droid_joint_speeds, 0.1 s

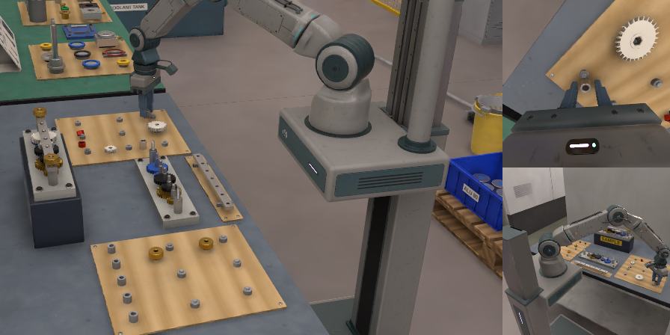R joints 46 63 -9 72 11 46 -24, 453 -493 23, -1 -1 -100, 56 83 -1, 32. Torso joints 580. Base. Camera 768 1485 870, -28 -84 -46, -96 29 5

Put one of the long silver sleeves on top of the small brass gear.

[0.01, 0.00, 0.00, 0.02, 0.00, -0.02, -0.01, 0.71, -0.001, 0.000, 0.000, 0.00]
